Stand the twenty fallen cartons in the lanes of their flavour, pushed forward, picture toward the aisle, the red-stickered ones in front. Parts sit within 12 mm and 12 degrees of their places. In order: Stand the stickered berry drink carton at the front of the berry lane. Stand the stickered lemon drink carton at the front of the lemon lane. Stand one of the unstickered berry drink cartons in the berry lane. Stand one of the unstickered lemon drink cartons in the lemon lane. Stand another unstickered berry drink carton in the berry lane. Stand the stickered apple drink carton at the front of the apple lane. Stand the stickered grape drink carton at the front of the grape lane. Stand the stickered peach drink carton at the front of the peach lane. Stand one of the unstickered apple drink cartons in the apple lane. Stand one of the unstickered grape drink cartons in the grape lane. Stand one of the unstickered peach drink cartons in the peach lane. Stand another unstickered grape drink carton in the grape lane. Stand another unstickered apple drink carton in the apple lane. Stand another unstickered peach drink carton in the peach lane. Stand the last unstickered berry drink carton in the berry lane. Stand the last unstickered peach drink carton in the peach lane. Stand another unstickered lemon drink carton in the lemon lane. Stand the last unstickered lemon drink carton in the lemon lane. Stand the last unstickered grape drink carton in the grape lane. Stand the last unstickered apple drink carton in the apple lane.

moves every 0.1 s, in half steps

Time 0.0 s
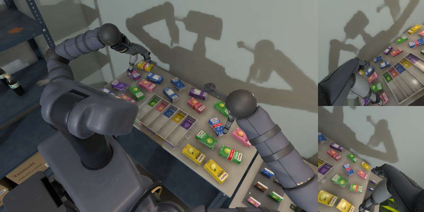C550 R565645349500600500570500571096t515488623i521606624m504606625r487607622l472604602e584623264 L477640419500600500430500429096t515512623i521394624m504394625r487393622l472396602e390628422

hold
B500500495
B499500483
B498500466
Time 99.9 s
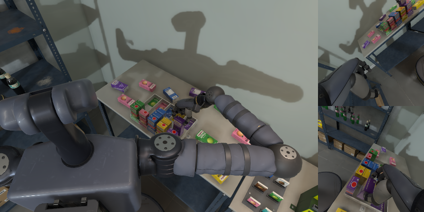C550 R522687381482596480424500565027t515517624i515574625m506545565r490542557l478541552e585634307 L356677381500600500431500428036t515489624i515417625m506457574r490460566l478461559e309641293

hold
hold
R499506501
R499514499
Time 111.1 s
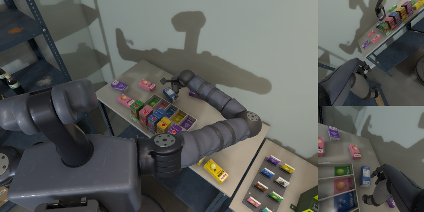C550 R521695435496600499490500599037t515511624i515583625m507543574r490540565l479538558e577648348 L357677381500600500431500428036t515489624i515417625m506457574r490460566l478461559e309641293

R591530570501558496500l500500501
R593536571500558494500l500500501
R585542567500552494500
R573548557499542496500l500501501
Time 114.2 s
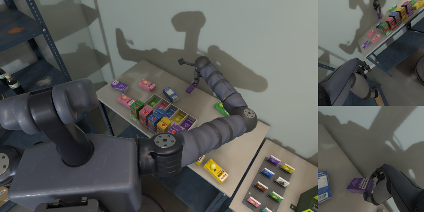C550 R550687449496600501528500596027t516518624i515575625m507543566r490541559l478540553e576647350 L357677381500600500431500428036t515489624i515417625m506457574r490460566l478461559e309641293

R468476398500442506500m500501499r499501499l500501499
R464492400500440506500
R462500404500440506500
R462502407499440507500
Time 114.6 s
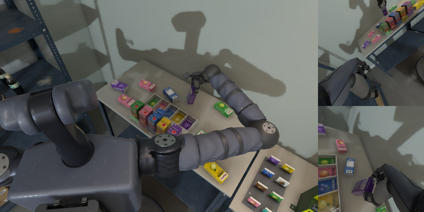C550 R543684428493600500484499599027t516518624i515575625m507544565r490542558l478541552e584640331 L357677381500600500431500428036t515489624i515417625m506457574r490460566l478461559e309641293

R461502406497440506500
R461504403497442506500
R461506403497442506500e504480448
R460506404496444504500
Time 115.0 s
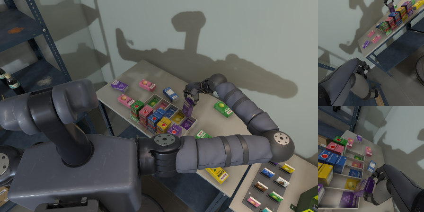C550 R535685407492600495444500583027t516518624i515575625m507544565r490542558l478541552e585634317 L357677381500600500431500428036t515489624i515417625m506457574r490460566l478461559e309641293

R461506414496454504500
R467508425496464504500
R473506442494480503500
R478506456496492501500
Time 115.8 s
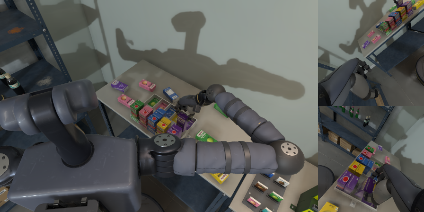C550 R526686387491599489423500564027t516518624i515575625m507544565r490542558l478541552e585630308 L357677381500600500431500428036t515489624i515417625m506457574r490460566l478461559e309641293

R501502501
R504506501
R504508501
R499510499
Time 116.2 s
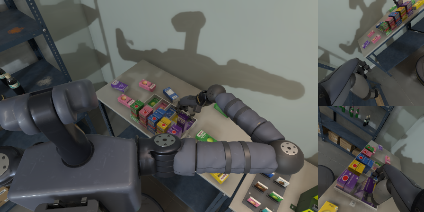C550 R527688387491599489423500564027t516518624i515575625m507544565r490542558l478541552e585630308 L357677381500600500431500428036t515489624i515417625m506457574r490460566l478461559e309641293

R491518492
R486524483
R481520479
R481514479
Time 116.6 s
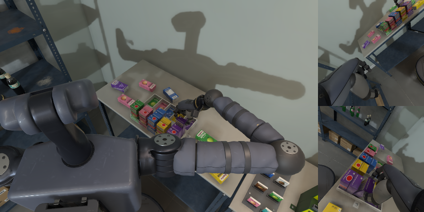C550 R524692384491599489423500564027t516518624i515575625m507544565r490542558l478541552e585629307 L357677381500600500431500428036t515489624i515417625m506457574r490460566l478461559e309641293

R489514486
R494514494t500505500i501495500
R497512497t500502500i500498500
R499510499t501499500i500501500
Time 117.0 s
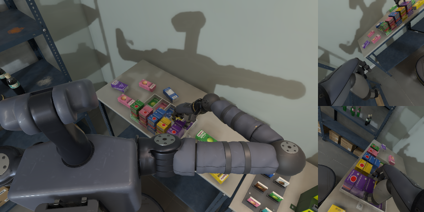C550 R523695383491599489423500564028t515517624i515575625m507544565r490542558l478541552e584629307 L357677381500600500431500428036t515489624i515417625m506457574r490460566l478461559e309641293

Rt501498500i500502500
Rt501497500i500503500
Ri500502500
Rm500500501r500500501l500500501
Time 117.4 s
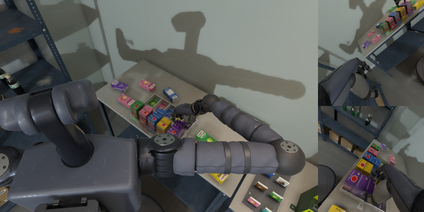C550 R522696382491599489423500564032t516514624i515578625m507544565r490542558l478541552e584629307 L357677381500600500431500428036t515489624i515417625m506457574r490460566l478461559e309641293

R503496500i500501500m500499505r500500502l500500502
R506474503m500499507l501498505
R516456507500504500500t499500500m500500506r501497504
R544466518501522499500i500501500m500500505r500497504l500500503
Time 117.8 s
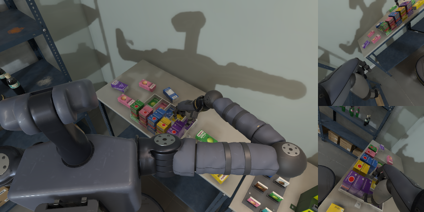C550 R525690384491599490425500567032t515514624i515579625m507544572r490540561l479540557e584628306 L356677381500600500431500428036t515489624i515417625m506457574r490460566l478461559e309641293

R572488529503540497500t499497500i500504500l500500502
R588504536503552497500r500500502l500500502e493486473
R589512537503560497500t500497500e494488475
R585516536503562494500r500501501
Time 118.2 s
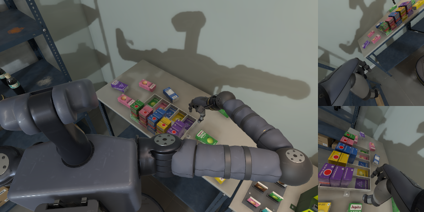C550 R541690391490599495453500588036t515512624i515583625m507543574r490539564l478540559e583625299 L357677381500600500431500428036t515489624i515417625m506457574r490460566l478461559e309641293

R581516535501562493500r500501501
R577514533501562496500r500501501l501499501
R577516533501564496500r500501501
R577518533500564494500
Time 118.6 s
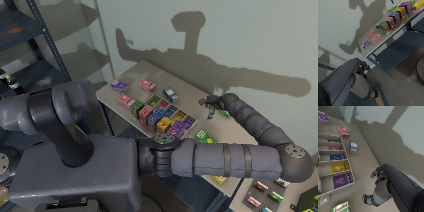C550 R559694399492600500498500600037t515511624i515583625m507543574r490540565l479539560e583622300 L356677381500600500431500428036t515489624i515417625m506457574r490460566l478461559e309641293

R575520535499562493500r500500501
R577522536499562493500
R577524536499564493500
R579528536499564493500
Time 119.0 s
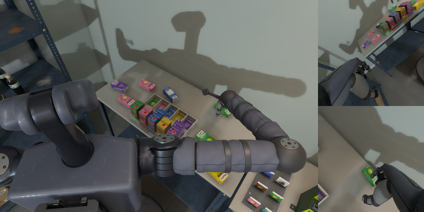C550 R578699407497600501549501587037t515511624i515583625m507543574r490540566l479539560e584627308 L357677381500600500431500428036t515489624i515417625m506457574r490460566l478461559e309641293

R581534538497562494500
R577544536499554496500
R567550532499544496500
R543546519497528497500
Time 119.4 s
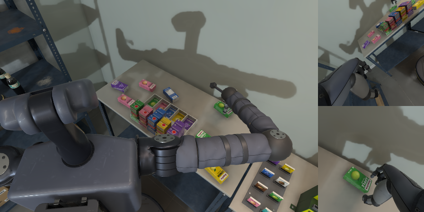C550 R594709415499600500577500563037t515511624i515583625m507543574r490540566l479539560e585635320 L357677381500600500431500428036t515489624i515417625m506457574r490460566l478461559e309641293

R518536510
R506520503
hold
hold
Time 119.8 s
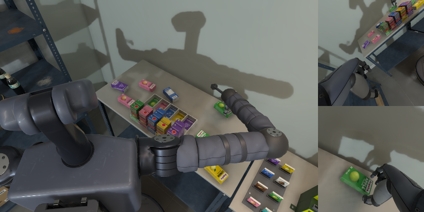C550 R595712415500600500579500562037t515511624i515583625m507543574r490540566l479539560e585638323 L357677381500600500431500428036t515489624i515417625m506457574r490460566l478461559e309641293

hold
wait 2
R499508499
R497514497t500504500i500496500
R499518499t500505500i500495500
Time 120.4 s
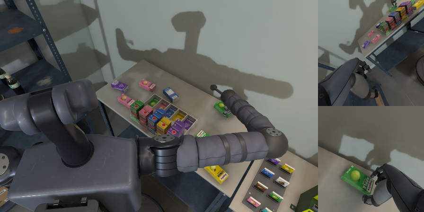C550 R595713415500600500579500562037t515511624i515583625m507543574r490540566l479539560e585638324 L357677381500600500431500428036t515489624i515417625m506457574r490460566l478461559e309641293

R500516500i500495500
R500512500t500504500i500495500
R500506500t500504500i501500500
Ri500501500
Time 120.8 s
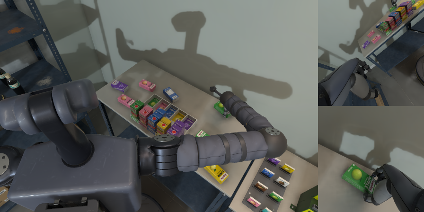C550 R595716415500600500579500562029t515516624i515577625m507543574r490540566l479539560e585639324 L357677381500600500431500428036t515489624i515417625m506457574r490460566l478461559e309641293

Rt500499500i500499500
Rt500503500i500493500m500500499r500500499l500500499
Rt501506499i501491499m500500497r500500497l500500497
hold
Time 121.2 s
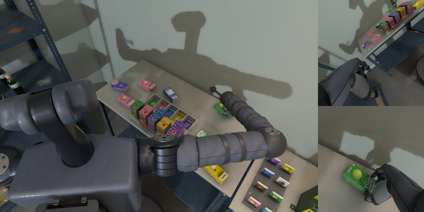C550 R595716415500600500579500562027t515517624i515576625m507543573r490540565l479539559e585639324 L357677381500600500431500428036t515489624i515417625m506457574r490460566l478461559e309641293

Rt501508499i501492499m500500497r500500497l501500497
R500496500t500508499m500500497r500500497l501501497
R494476506m500500497r500500497
R490454513m500500497r500500497l500500498
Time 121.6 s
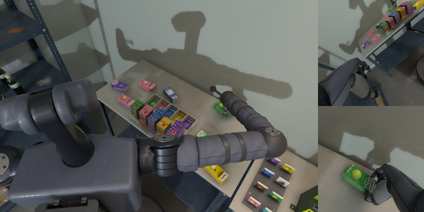C550 R595716415500600500579500562027t515518624i515575625m507543569r490540562l479539556e585639324 L357677381500600500431500428036t515489624i515417625m506457574r490460566l478461559e309641293

R482434521m500500497l500500498
R475420531501498499500
R462408541500488500500m500501498r499501498
R448404547500476500500
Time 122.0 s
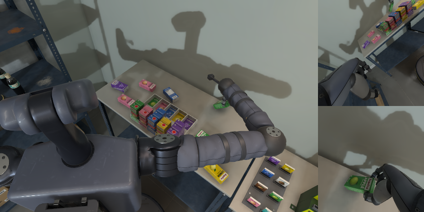C550 R589698422500600500576500565027t515518624i515575625m507544566r490540559l479540553e584639326 L357677381500600500431500428036t515489624i515417625m506457574r490460566l478461559e309641293

R420420539500462500500m500501499l500501499
R396444526500450500500
R383468514500442500500m500500499r500502499l500501499
R378486507500440500500
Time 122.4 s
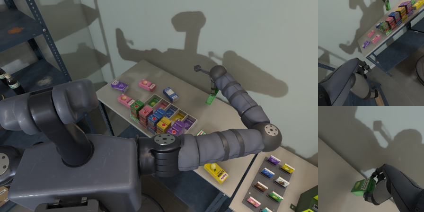C550 R568685428500600500549500587027t515518624i515575625m507545565r490541558l478541553e584640330 L357677381500600500431500428036t515489624i515417625m506457574r490460566l478461559e309641293

R378496504500440500500
R383498502501440501500e497506520
R385498502500440503500e495502528
R385500502499440501500e490510535
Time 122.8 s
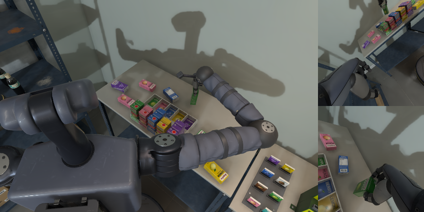C550 R542685428500600500506500600027t515518624i515575625m507544564r490542557l478541552e583642335 L357677381500600500431500428036t515489624i515417625m506457574r490460566l478461559e309641293

R384500501500440500500
R384502498500442500500
R383502500500442500500
R380502500500440503500
